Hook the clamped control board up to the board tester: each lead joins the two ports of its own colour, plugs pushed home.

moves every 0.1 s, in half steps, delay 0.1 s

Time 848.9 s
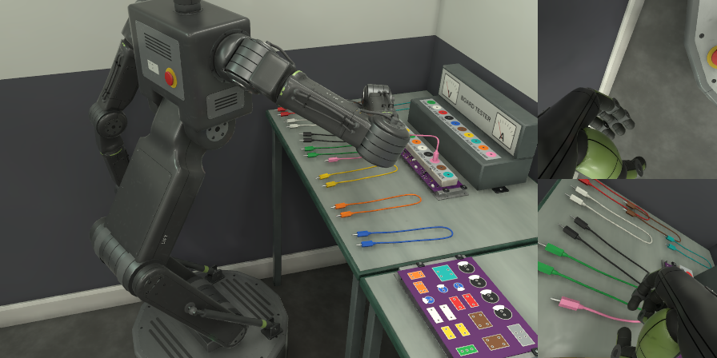C534 R557706597489599499503502600012t517528606i517566608m506543574r490540566l478539560e556648499 L369811602467565432506429430036t515479624i521428626m504427625r488427622l473425609e382687606

R470524510503494525500
R479526508502496520500
R488520504500498512500
hold
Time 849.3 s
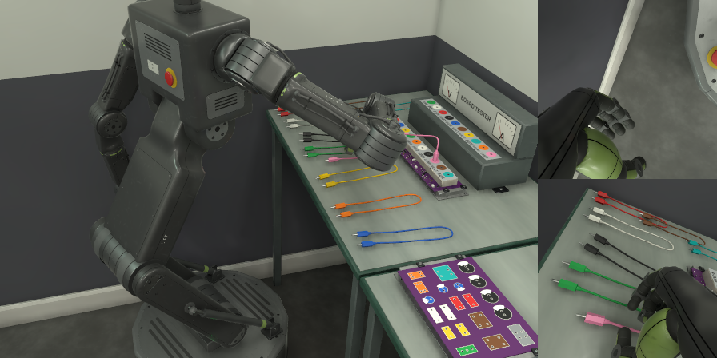C534 R551711598472596500500500600012t517528606i517566608m506543574r490540566l478539560e555651502 L369811602467565432506429430036t515479624i521428626m504427625r488427622l473425609e382687606

R499500502500500500500
hold
hold
R494506501500494500500
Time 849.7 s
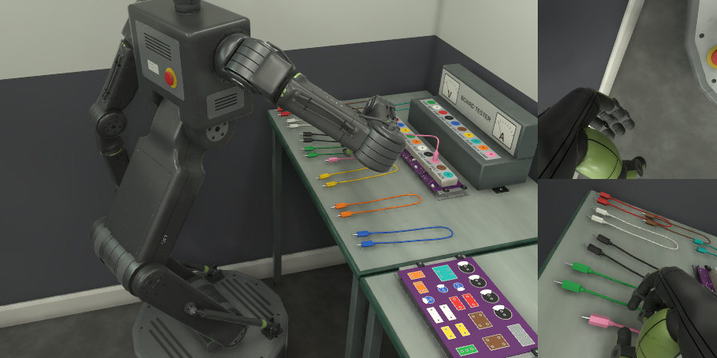C534 R551712598471596500500500600012t517528606i517566608m506543574r490540566l478539560e555651502 L369811602467565432506429430036t515479624i521428626m504427625r488427622l473425609e382687606

R483516501500484500500
R476524501500478500500
R473526504502476501500
R479526503500482500500
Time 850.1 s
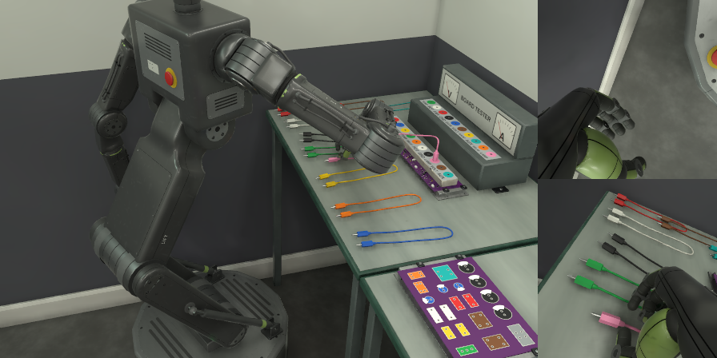C534 R546716598471596496485500599012t517528607i517566608m506543574r490540566l478539560e555655505 L369811602467565432506429430036t515479624i521428626m504427625r488427622l473425609e382687606

R487524501
R494522498
R498518499
R499510502
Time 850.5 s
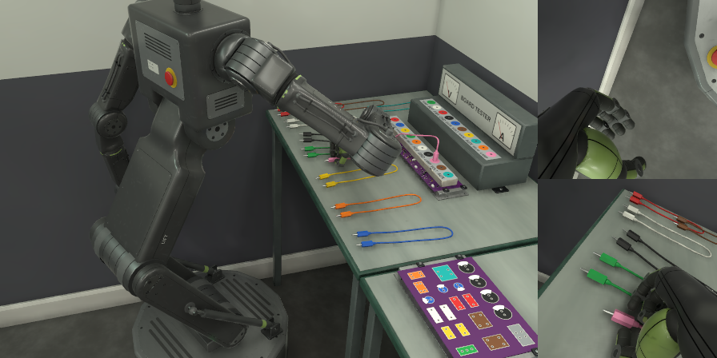C534 R544721598472596495482500598012t517528606i517566608m506543574r490540566l478539560e554657506 L369811602467565432506429430036t515479624i521428626m504427625r488427622l473425609e382687606

hold
hold
Rt500505500i500495500
hold
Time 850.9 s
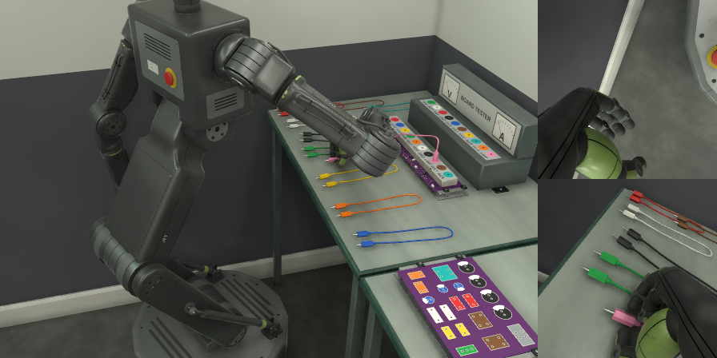C534 R544721598472596495482500598012t517528606i517566608m506543574r490540566l478539560e554657506 L368811602467565432506429430036t515479624i521428626m504427625r488427622l473425609e382687606

Ri500495500
R500504500i501495500
R500506500499500502500i501495500
Rt500502501i501495500
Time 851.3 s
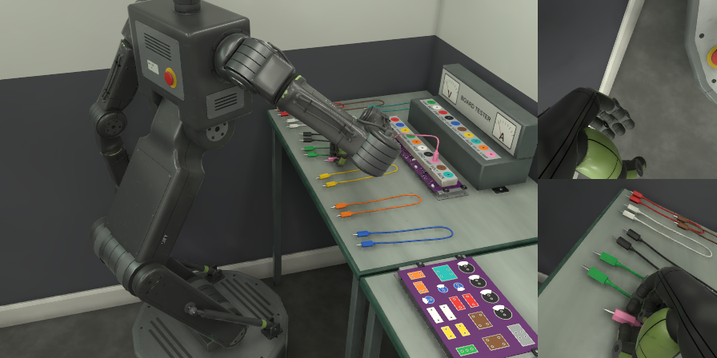C534 R544721599472596495482499598005t518532606i518561608m506543574r490540566l478539560e554657506 L369811602467565432506429430036t515479624i521428626m504427625r488427622l473425609e382687606

Rt500497501i500495500
Rt500497500i500497500
Rt500507497i501493496m500500498r500500499l501500499
Rt502515493i503487492m500500497r500500497l501500497
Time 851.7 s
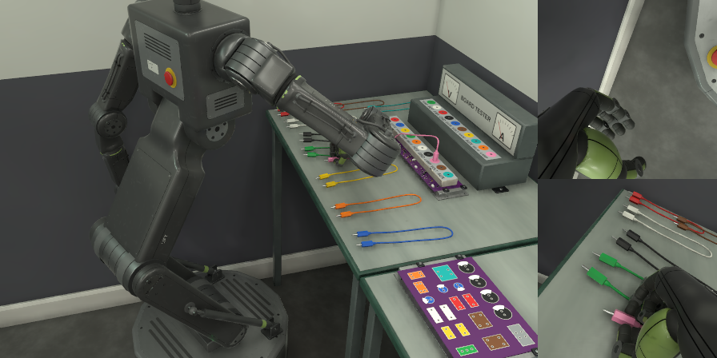C534 R544721599471596495482499598003t518532606i519557608m506543574r490540566l479539559e554657506 L368811602467565432506429430036t515479624i521428626m504427625r488427622l473425609e382687606

Rt502520490i504484489m500500497
Rm500500497r500500497l501500497
Rt502517491i504484490m500500497r500500497l501501497
R502506497m500500497
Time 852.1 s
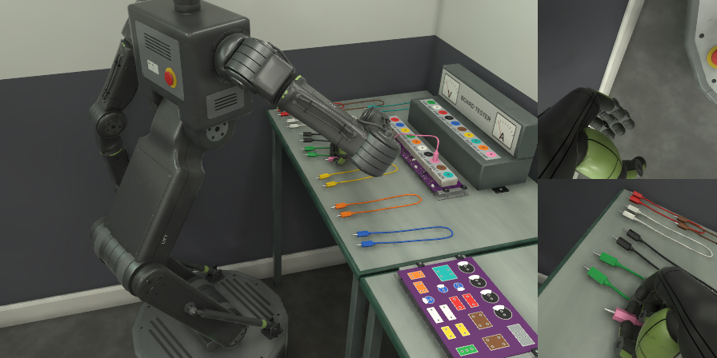C534 R544722599471596495482499598000t518536605i519557607m506543570r490540563l479539556e554657506 L369811602467565432506429430036t515479624i521428626m504427625r488427622l473425609e382687606

Rm500500497r500500497l500500498
Ri503483490m500500497l500500498
Rm500500497r500501497l500500498
R502498501500500500500
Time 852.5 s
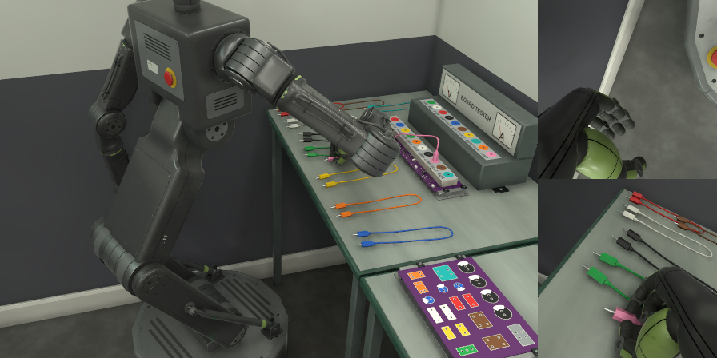C534 R545722599471596496482499598000t518536605i519557607m507543566r490540559l479540553e554657506 L368811602467565432506429430036t515479624i521428626m504427625r488427622l473425609e382687606

R498490499t501514493i502485492m500501497r500501498l500501499
R500480496498500499500t502513494i502486493r500501498l500501499
R514464490499500494500t502508496i501490495l500501499
R529452485498502489500t501504498i500494497m500501499l500501499
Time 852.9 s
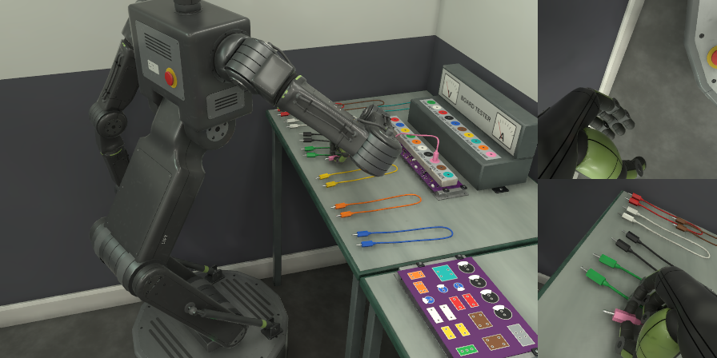C534 R546717598473596495482500598000t517535606i519557608m507544563r490542557l478541551e554655504 L369811602467565432506429430036t515479624i521428626m504427625r488427622l473425609e382687606

R543444477497504482500r499501499
R557442470498506477500
R563444464499508471500i501495498r500501499
R566448464497510467500
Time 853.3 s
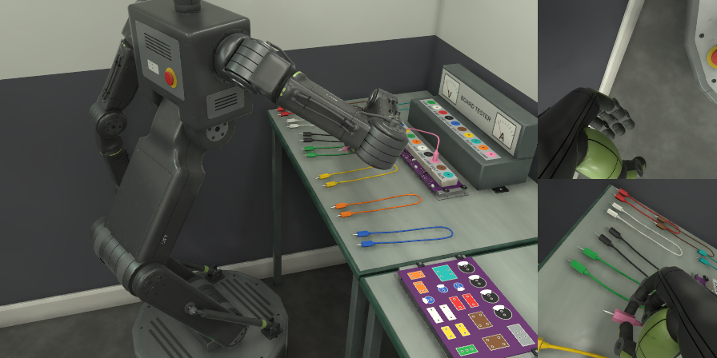C534 R556707592486599495486503599002t517534606i518556608m507545562r490542556l478542551e555648499 L369811602467565432506429430036t515479624i521428626m504427625r488427622l473425609e382687606

R566450464496510465500r500501500
R567452462496508465500i501494497
R567454462496508465500i501495497
R566454464498508466500
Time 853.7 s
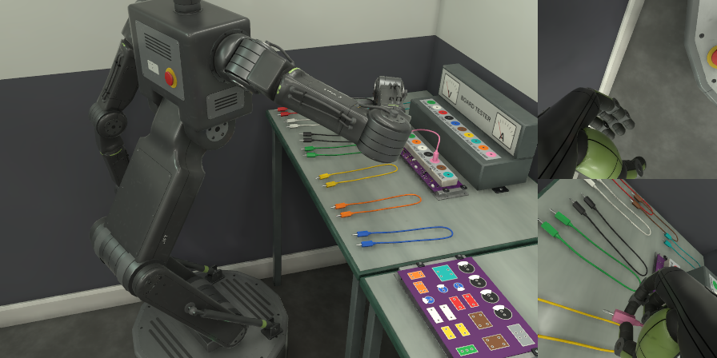C534 R573696583515599493495508600002t517534606i518556608m507545562r490543556l478542551e554637489 L369811602467565432506429430036t515479624i521428626m504427625r488427622l473425609e382687606

R566454464498508466500
R569454463496510465500t501505498i501495498
R567454465496510465500
R567456465496508465500
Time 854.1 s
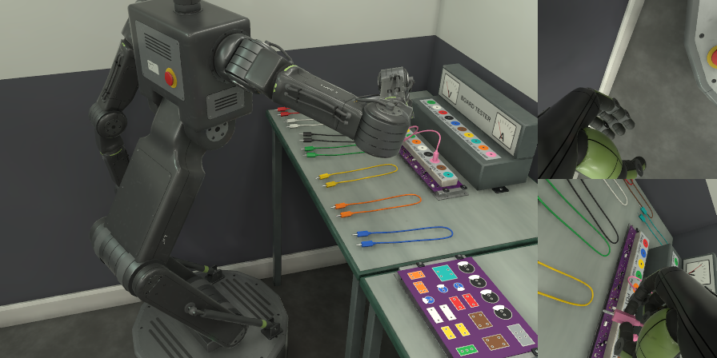C534 R589686574540591489505510599002t517534606i519557608m506545562r490543556l478542551e551631483 L369811602467565432506429430036t515479624i521428626m504427625r488427622l473425609e382687606

R568458467498508466500
R571466474498508466500
R579480484496510465500
R586492495496510465500t501506497
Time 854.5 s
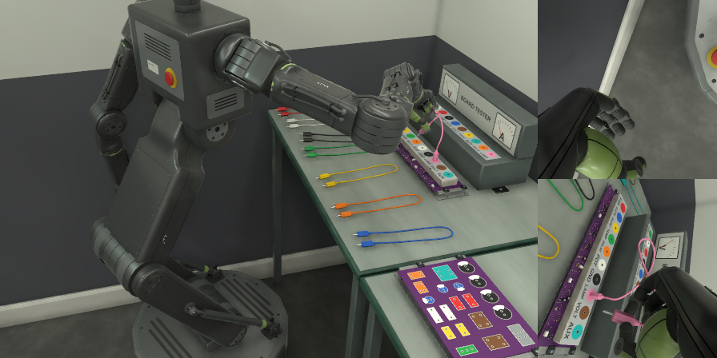C534 R603679568559580486512509599002t517534607i519556608m506545562r490543556l478542551e549628481 L369811602467565432506429430036t515479624i521428626m504427625r488427622l473425609e382687606

R588498504496508465500
R591500506498508463500t501507497i501494497
R588502506498508463500t501508496i501493496e515530529
R587504505498508466500t501509496i501492496
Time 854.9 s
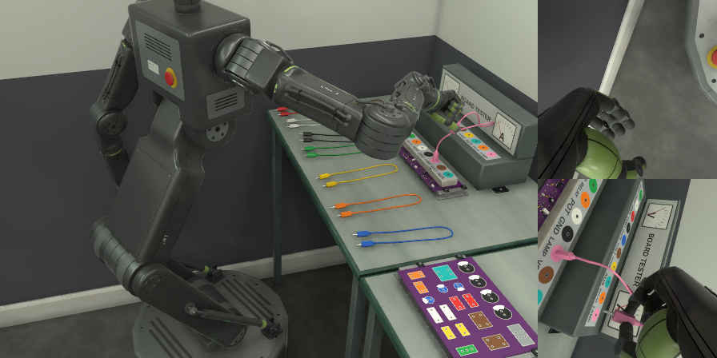C534 R625678568578559479522506597002t517534606i519556608m506545562r490543556l478542551e552635487 L369811602467565432506429430036t515479624i521428626m504427625r488427622l473425609e382687606

R588506506498508466500t502510495i502491495
R583512508497508467500t502511495i502490495
R570524509497506475500
R553532510499504483500
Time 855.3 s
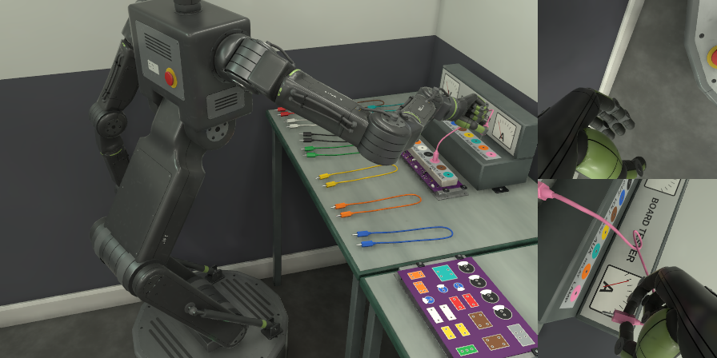C534 R642679569587541474528502596001t517535606i519556608m507545562r490543556l478542551e555642494 L369811602467565432506429430036t515479624i521428626m504427625r488427622l473425609e382687606

R536532511500504488500
R522526509500502493500
R510514506t502509495i501492495
Rt502506497i501495497
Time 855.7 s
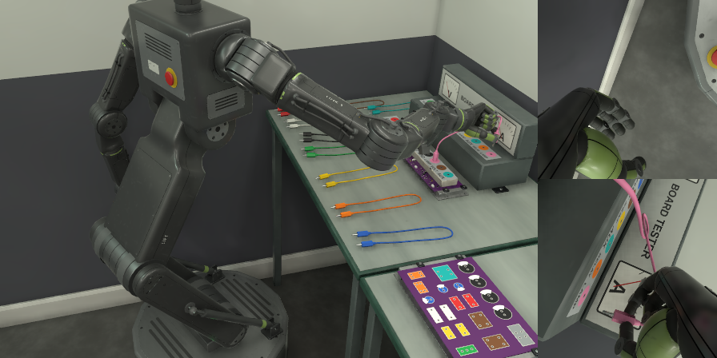C534 R650685570589535472530500595001t517535606i519556608m507545562r490543556l478542551e556650501 L369811602467565432506429430036t515479624i521428626m504427625r488427622l473425609e382687606

Rt502505498i501496498
Rt501505498
hold
hold
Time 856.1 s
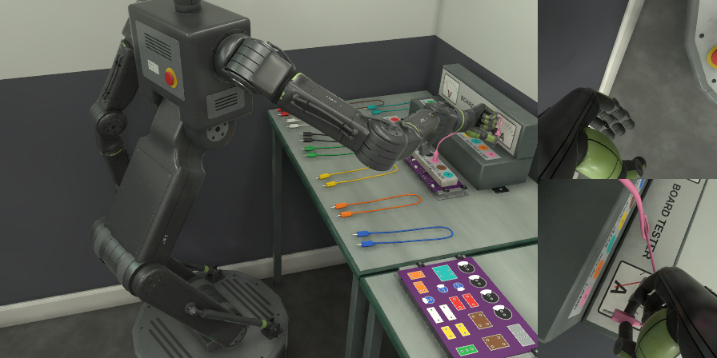C534 R650685570590535472530500595002t517534607i519557608m507545562r490543556l478542551e556650501 L369811602467565432506429430036t515479624i521428626m504427625r488427622l473425609e382687606

Rt501506497i501495497
R501502503501500498500t501509496i501492496m500500501
R500506504502500497500t501510495i501491495
R500510504502500497500
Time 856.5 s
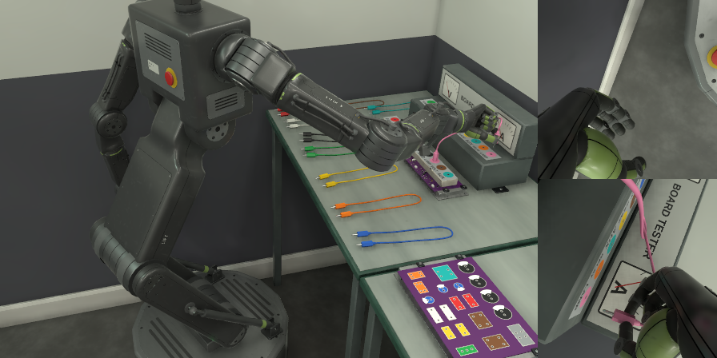C534 R650686570590534472530499595001t517535606i519556608m506545563r490543556l478542551e555651502 L369811602467565432506429430036t515479624i521428626m504427625r488427622l473425609e382687606

R500510504504500498500
R500510504505500496500m500500499
R500508504
R500508504502500497500
